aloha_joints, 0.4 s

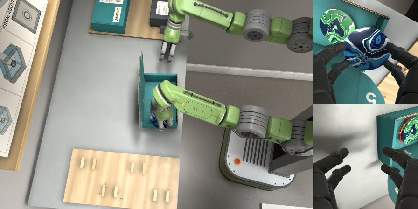R joints 1 36 40 25 64 -117 -53, 687 -106 100, 10 41 -91, -12 91 40, 59, tips 18 -38 146, 18 37 146, -18 38 146, -18 -38 146. L joints -1 23 64 19 46 -129 -11, 638 186 113, 6 0 -100, -52 86 -3, 70, tips 19 44 146, 18 -42 147, -18 -40 147, -18 44 147. Torso joints 735. Base. Camera 557 551 1287, 9 -33 -94, -97 -25 0
[-0.022, 0.403, 1.125, 0.326, 0.800, -2.246, -0.200, 0.55, 0.019, 0.044, 0.146, 0.018, -0.042, 0.147, -0.018, -0.040, 0.147, -0.018, 0.044, 0.147, 0.018, 0.635, 0.702, 0.445, 1.112, -2.049, -0.932, 0.47, 0.018, -0.038, 0.146, 0.018, 0.037, 0.146, -0.018, 0.038, 0.146, -0.018, -0.038, 0.146, 0.735, 0.000, 0.000, 0.000]

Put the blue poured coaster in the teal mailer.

[-0.154, 0.644, 0.900, 0.214, 0.755, -2.163, -0.118, 0.43, 0.019, 0.033, 0.145, 0.018, -0.022, 0.144, -0.018, -0.017, 0.143, -0.018, 0.020, 0.143, 0.018, 0.632, 0.705, 0.446, 1.114, -2.051, -0.931, 0.47, 0.018, -0.038, 0.146, 0.018, 0.038, 0.146, -0.018, 0.037, 0.146, -0.018, -0.039, 0.146, 0.735, 0.000, 0.000, 0.000]
